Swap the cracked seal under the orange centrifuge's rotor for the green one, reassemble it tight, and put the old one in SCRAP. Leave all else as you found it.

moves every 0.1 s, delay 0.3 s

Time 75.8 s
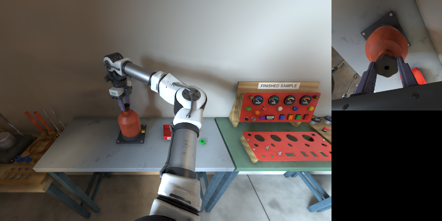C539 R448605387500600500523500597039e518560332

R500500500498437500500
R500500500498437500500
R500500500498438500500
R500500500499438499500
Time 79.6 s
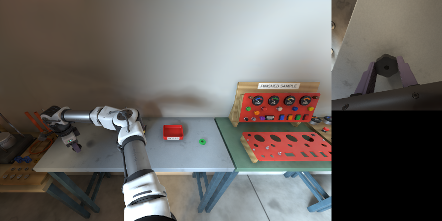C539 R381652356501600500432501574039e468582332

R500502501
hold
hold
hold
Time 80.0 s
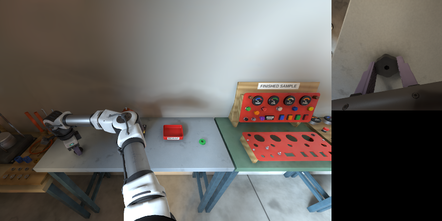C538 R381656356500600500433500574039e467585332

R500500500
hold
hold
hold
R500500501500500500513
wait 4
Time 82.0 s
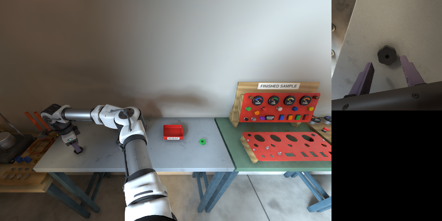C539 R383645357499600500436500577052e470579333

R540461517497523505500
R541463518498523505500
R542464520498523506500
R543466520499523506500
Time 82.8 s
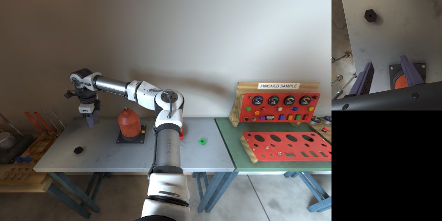C539 R413612370483599499489500599052e505564335

R548480524502528507500
R546486523503527507500
R536498518502522505500
R525511512502515503500
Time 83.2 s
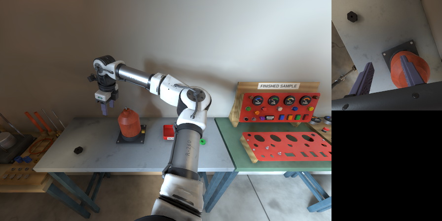C539 R431601379475597506523500597052e523560330

R513526506501507501500
R505534502
R501531500500500500500
R500522500500500500473
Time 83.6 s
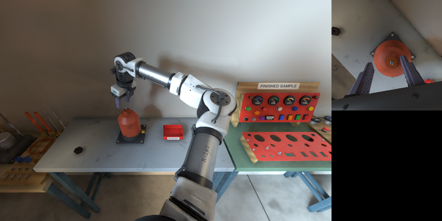C538 R446599386471594518552500585052e536559325

R500511500
hold
hold
hold
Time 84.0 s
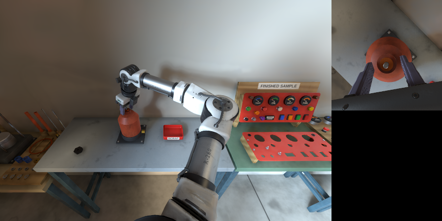C539 R448611387471594518554500584052e539564324

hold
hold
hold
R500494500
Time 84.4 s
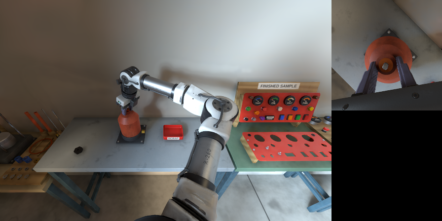C539 R448612387471594518554500584036e539565325

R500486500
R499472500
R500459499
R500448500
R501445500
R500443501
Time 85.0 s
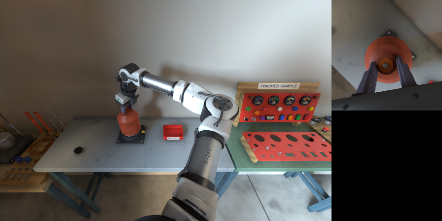C539 R448607387472594518554500584036e538562324

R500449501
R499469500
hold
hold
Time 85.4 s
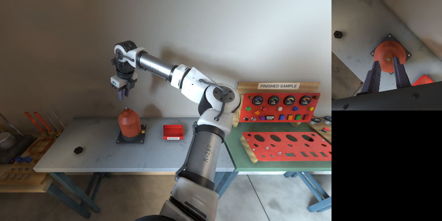C539 R448585387471594518554500584025e535553323

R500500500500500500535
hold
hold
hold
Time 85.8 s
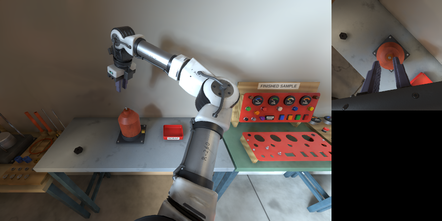C539 R448578387471594518554500584025e532549323

hold
hold
R500501500
R500506500
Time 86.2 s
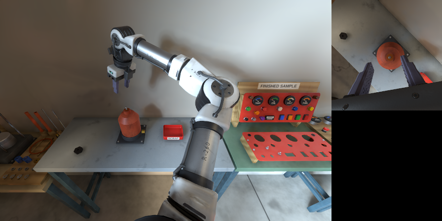C539 R448577386471594518554500584060e532549323

R500513501
R500523501
R501531500
R501537500
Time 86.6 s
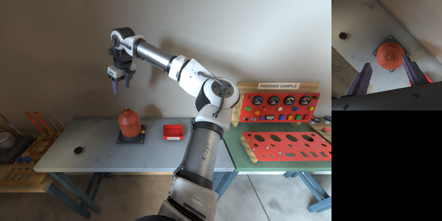C539 R448579386471594518554500584060e533549323

R500538500
R500538501
R500537500
R500535500
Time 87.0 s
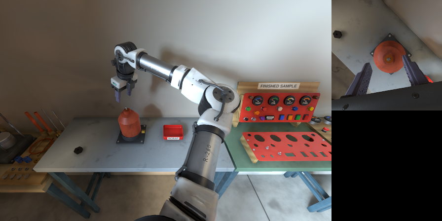C539 R448591387471594518554500584060e535554323

R500532500
R500525500
R500516500
R500507500
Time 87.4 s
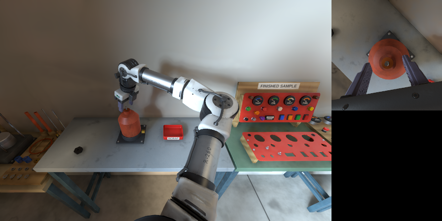C539 R448606387471594518554500584060e537561324

hold
hold
R500500500500500500465
hold
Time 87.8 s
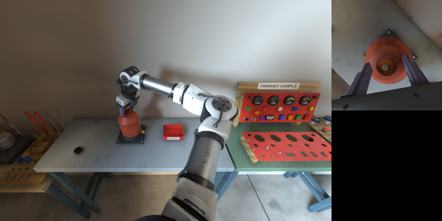C539 R448612387471594518554500584060e538564325

hold
hold
hold
hold
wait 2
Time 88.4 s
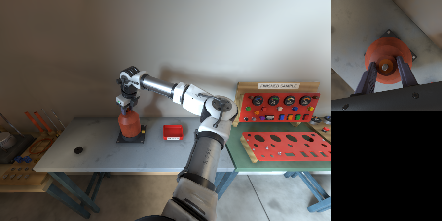C539 R448612387471594518554500584036e538565325

R500494500
R500487500
R500472500
R500460500
R500448501
R500442501
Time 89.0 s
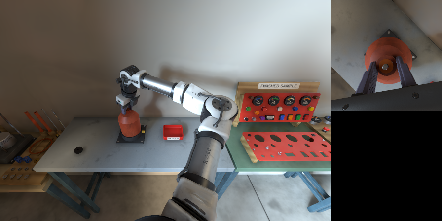C539 R448610387472594518554500584036e538564324

R500439501
R500440500
R500444500e486484500
R500449500e486491502
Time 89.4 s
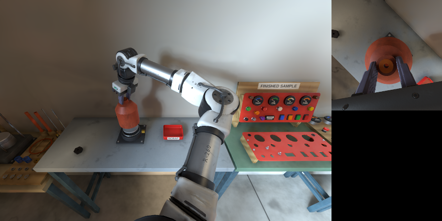C539 R448592387472594518554500584036e535555324

R503461498
R508471495
R520483486
R531492478
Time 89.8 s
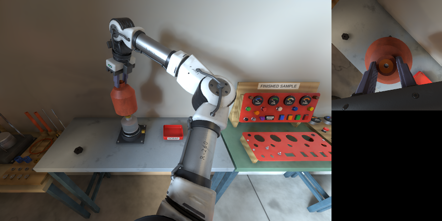C539 R448569387471594518554500584036e530548323

R540505472
R543516470
R542527470
R539534472
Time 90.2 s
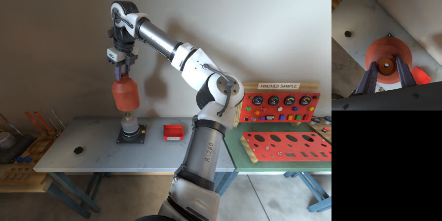C539 R455562382471594518554500584036e535545320

R534540475499500501500
R530544477
R525548481e530524476
R521551484
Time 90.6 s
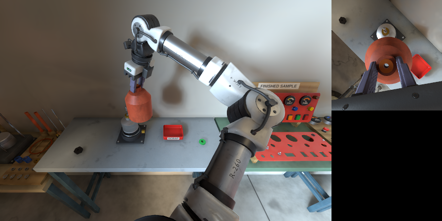C539 R471571371472594519554499584036e554552310

R516554487
R512555490
R508554493
R505551495
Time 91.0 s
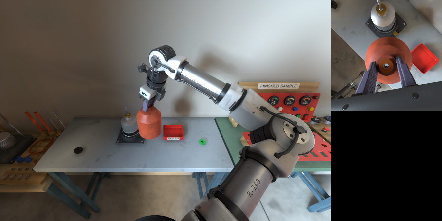C539 R482590363471594519554500584036e567563300

R503542497
R501531498
R501519499
R500511499
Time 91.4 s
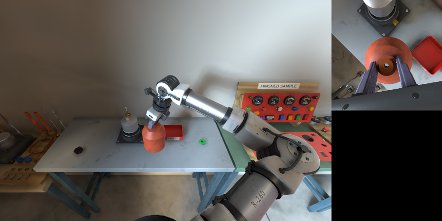C539 R485612360471594519554500584036e572574295

hold
hold
R501501500
hold
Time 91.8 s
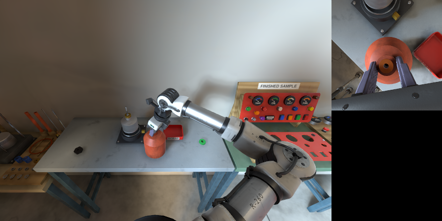C539 R486622360471594519554500584036e573579294

hold
R500499500500500500500
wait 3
R500500500500500500513
hold
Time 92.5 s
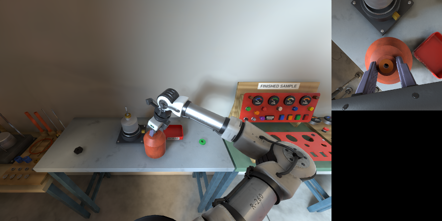C539 R486622360471594519554500584036e573579294

hold
hold
hold
hold
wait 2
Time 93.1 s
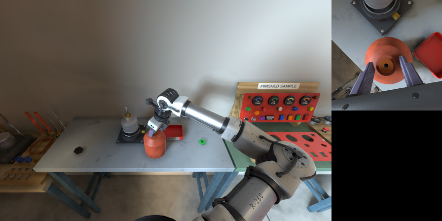C539 R486622360471594519554500584049e573579294

R502494499
R505486498499501500500
R505476498499505499500
R502469501499510499497
R494466507498523497500
R486466514496536496500
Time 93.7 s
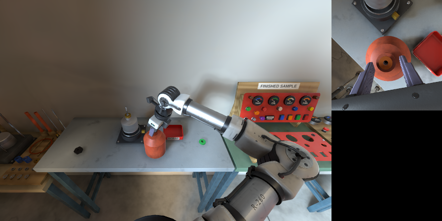C539 R487619360472594518555500584049e574578294

R477468520494546495500
R472472523493550495500
R468475525492552496500e446469542
R465478525493553498500e443482542
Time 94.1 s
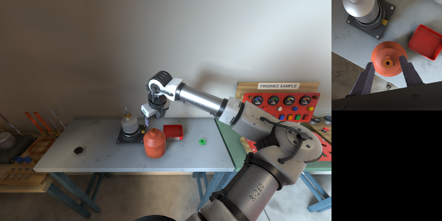C539 R483605363483596523581501559046e569565298

R463483525493553500500
R462487525493552501500
R463492525493552503500
R464498523494551504500
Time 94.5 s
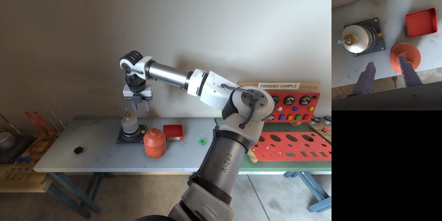C539 R470595372501599517600500491046e548551313

R467507521495548505500
R470517518497543505500
R479529513498530504500
R488538508499517502500
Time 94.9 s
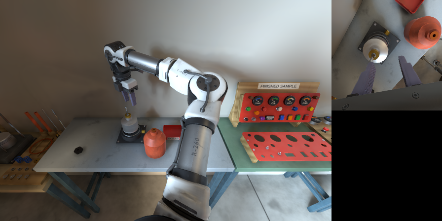C539 R455593382504600503569499428046e526547324

R496545503500507501500
R499547501
R500538499
R500525500500499500474
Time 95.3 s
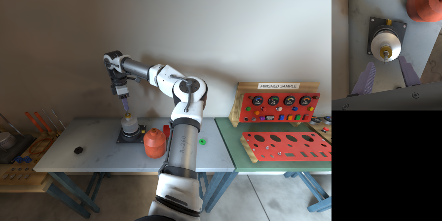C539 R448605387500600499538499408046e517552329

R500511500
hold
hold
hold
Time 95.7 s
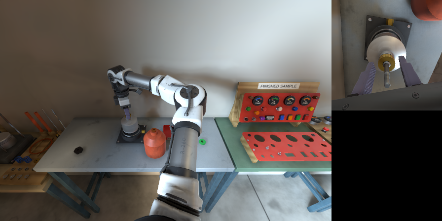C539 R448619387500600499538499408046e518558331

hold
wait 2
R500500500500492500500
R500500500500482500500
R500500500500469500500
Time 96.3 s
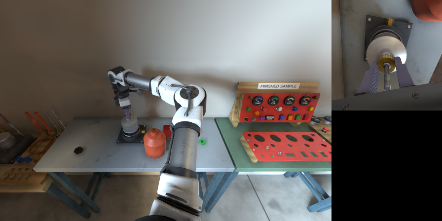C539 R448619387500600499538499408031e518559331

R500500500500460501500
R500500500499450501500
R500500500499443500500
R500500500500440500500
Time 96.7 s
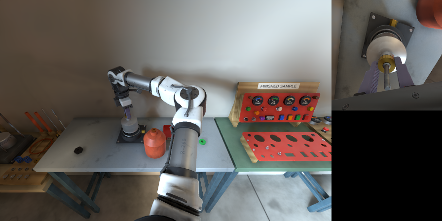C539 R448619387500600500557499418031e518560331

R500500500500439501500
R500500500499439501500
R500500500499439501500
R500500500499439501500
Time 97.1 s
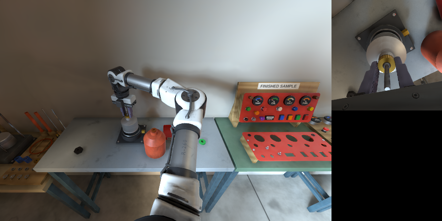C539 R448619387500600500598500478031e519562332

R499500500499439501500
R499500500499439501500
R499500500499439501500
R499500500499439501500
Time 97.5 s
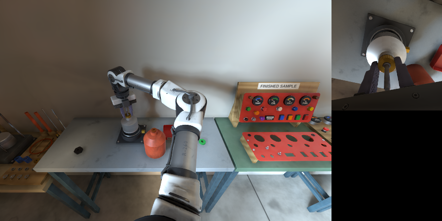C539 R448619387501600500582500558031e519565332

R499500500499439501500
R499500500499439500500
R499500499499439500500
R499500499498439500500
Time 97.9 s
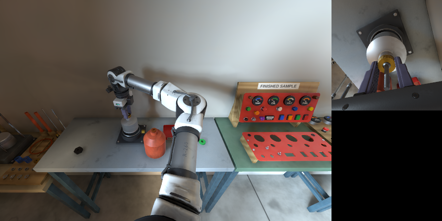C539 R448619387501600500511499599031e520567333

R499500499498438500500
R499500499498438500500
R499500499499439500500
R499500499499439500500
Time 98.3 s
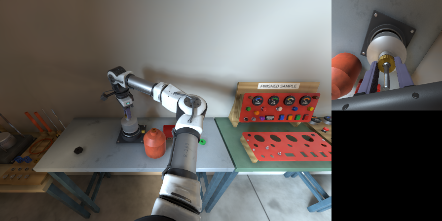C539 R448619387500600501434499575031e520569333

R499500499499443500510
R499500499499462500500
hold
R500500499500497500500
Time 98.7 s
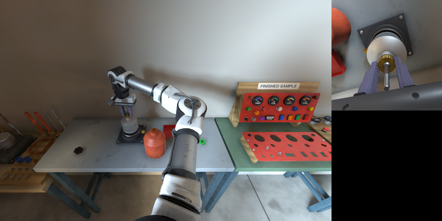C539 R448619387500600500400500500031e520570333

R500500500500504500500
R500500500500523500500e500501500
R500500500500545500500
R500500500500558499500
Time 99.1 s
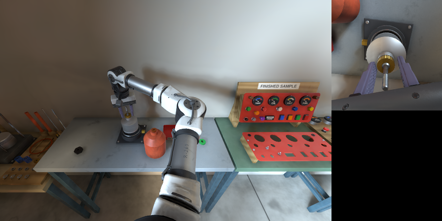C539 R448619387500600500406500467041e520571333

R501500500500561499500
R500500500501561500500
R501500500501561500500
R500500500501561500500
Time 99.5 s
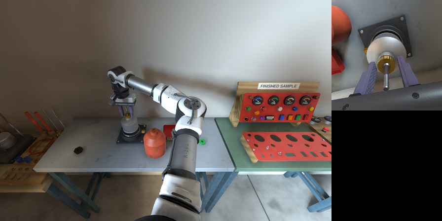C539 R448619387500600500401500517041e520570333

R500500500500562499500
R500500500500562499500e499499500
R500500500501561500500
R500500500501561500500
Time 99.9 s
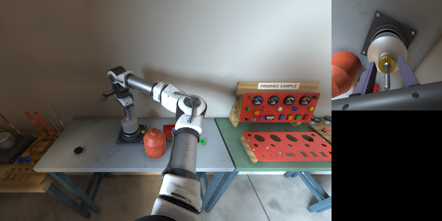C539 R448619387500600500447500585041e520568333

R500500500501561500500
R500500500500561500500
R500500500500561499500
R500499501501561499500
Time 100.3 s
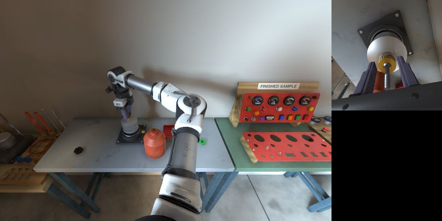C539 R448619387500600500528500596041e520568333

R500500500501561499500
R500500500501561500500
R501500500501561500500
R500500500501561500500
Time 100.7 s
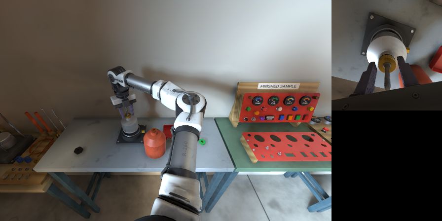C539 R448619387500600499590500543041e519565332

R500500500500561500500
R500500500500561500500
R500500500500562499500
R500500500501562499500
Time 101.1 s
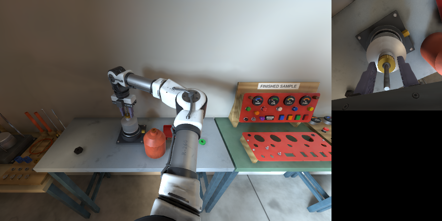C539 R448619387500600500592500461041e519562332

R500499500501557500479
R500500500500537500500
R500500500500516500500
R500500500
